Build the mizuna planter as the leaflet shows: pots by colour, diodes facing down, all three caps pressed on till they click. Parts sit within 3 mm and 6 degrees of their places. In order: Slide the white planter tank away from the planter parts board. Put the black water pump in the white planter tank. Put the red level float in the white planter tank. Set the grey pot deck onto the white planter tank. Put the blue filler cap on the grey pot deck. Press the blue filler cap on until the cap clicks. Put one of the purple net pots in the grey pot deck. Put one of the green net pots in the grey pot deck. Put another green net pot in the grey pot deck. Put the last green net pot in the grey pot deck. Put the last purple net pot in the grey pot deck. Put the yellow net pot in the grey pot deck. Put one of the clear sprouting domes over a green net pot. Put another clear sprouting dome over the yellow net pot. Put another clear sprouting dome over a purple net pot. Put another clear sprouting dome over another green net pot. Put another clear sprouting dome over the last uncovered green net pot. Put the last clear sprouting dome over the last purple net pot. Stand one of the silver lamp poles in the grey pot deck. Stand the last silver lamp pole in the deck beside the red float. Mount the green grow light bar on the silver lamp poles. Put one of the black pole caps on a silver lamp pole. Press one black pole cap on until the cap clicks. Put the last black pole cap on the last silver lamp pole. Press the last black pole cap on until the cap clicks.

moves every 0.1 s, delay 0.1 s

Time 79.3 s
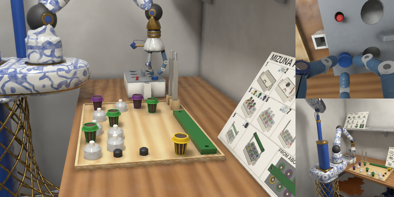C515 R509566601501600501549499587028t500479646i520512646m482511647e448448607

Rt500504500i497498500m504497500
Rt500504500i497498500m504498500
Rt500504500i497498500m505498500
Rt500504501i497498501m505498500
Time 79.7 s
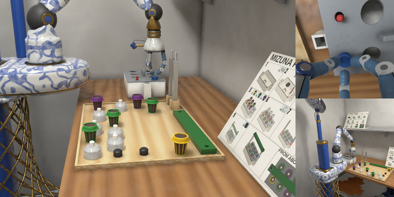C515 R509566601501600501549499587018t500483646i516510646m486508647e448448607

Rt500504501i497498501m505497500
Rt500504500i496498500m505497500
Rt500506500i495497500m505497500
Rt500506500i495497500m505497500
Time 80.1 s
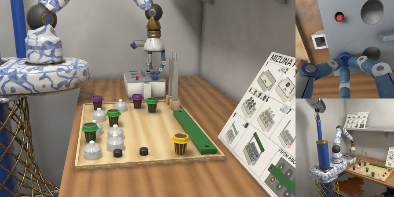C515 R509566601501600501549499587009t500488647i513508647m491505647e448448607

Rt500505500i495497500
R500501500t500505499i495497499
R501504501t500504499i494497499
R502508501t500506497i495497497m507495496
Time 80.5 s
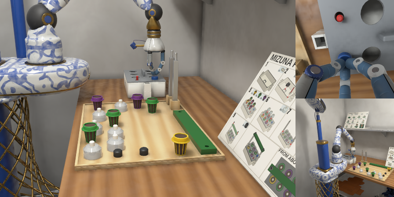C515 R509566601501600501549499587000t500493648i508505647m494504648e448448607

Ri495497497
R500502500
Rt500509495i490494494m511493493
Rt500513493i485491490m516490489
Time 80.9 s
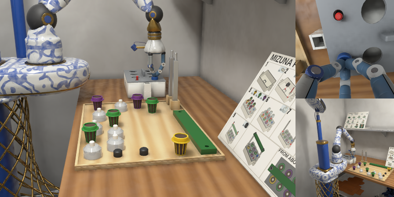C515 R509568601501600501549499587000t500494647i507504647m495504648e449449607

R499502500t500513493
R499504500
R499507500
R499510500
R499512501
R499512501
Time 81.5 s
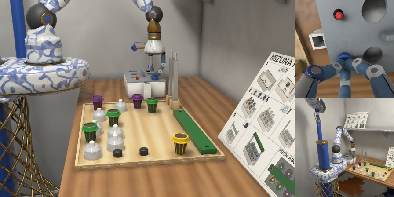C515 R510568601502600501549499587000t500495647i507504647m495504647e450449607

hold
R499509501
R499506501
R499503501
R499501500e499501504
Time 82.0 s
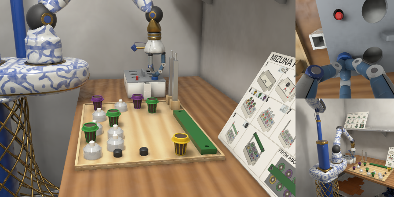C515 R510568601501600500549499587000t500495647i507504646m495504647e449449607

R499500500e499501504
Re500500501
hold
hold
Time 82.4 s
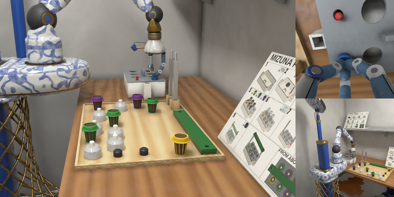C515 R509568601501600501549499587000t500494647i507504646m495504647e449450608

R500499500t500509494i489493492m513491491
R500498500t500497498i500500497m500499496
R500497500t500483500i513508500m486507499
Rt500484500i517510501m481510500
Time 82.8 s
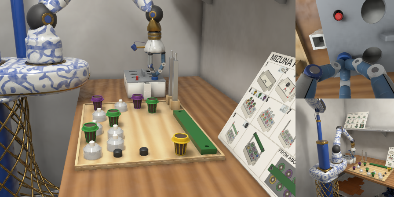C515 R509567601501600501549499587000t500492646i507504645m494504646e449449608

R500498500t500482501
R500498500
R500498500
Ri502501500
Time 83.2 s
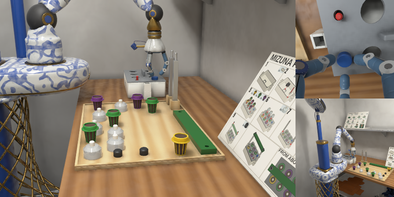C515 R509566601501600501549499587038t500473647i523513647m477513647e449449608

R500501500
R500503500
R500504500
R500504500
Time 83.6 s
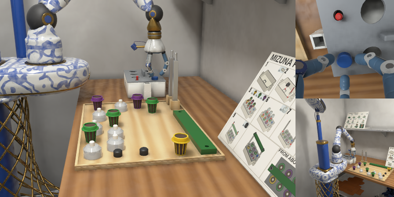C515 R509567601501600501549499587040t500472647i524514647m476514647e449449608

R500505500
R500506499
R499507499
R499506499
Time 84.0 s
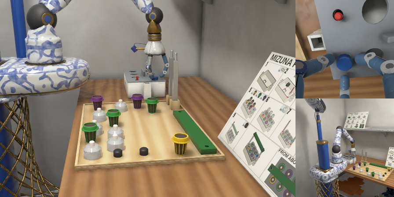C515 R509569601501600501549499587040t500472647i524514647m476514647e450450608

R500504500
hold
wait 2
Rt500505500i495497500m505497500
hold
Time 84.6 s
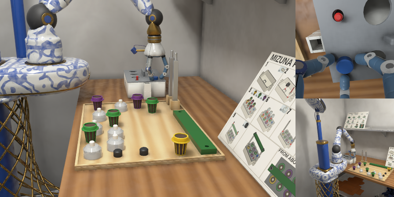C515 R509571601501600501549499587040t500472647i524514647m476514647e451451608

Rt500505500i495497500
Rt500505500i495497500m505497500
Rt500505500i495497500m505497500
Rt500503500i495497500m505497500
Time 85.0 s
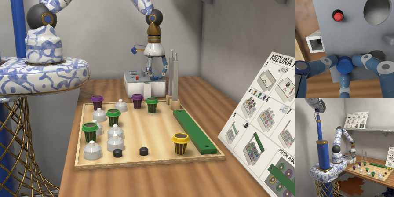C515 R509571601501600501549499587029t500478647i519511647m481511647e451451608

Rt500503498i495497497m505497497
Rt500508496i489494494m511494494
Rt500513494i483490490m517491490
Rt500513494m517491491
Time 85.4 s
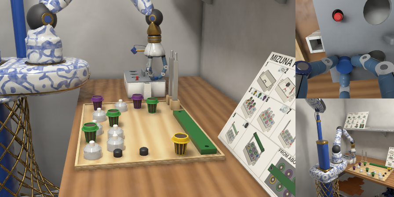C515 R509571601501600501549499587025t500479646i518510647m482510647e451451608

Rm516491491
hold
hold
R500497500
R500496500
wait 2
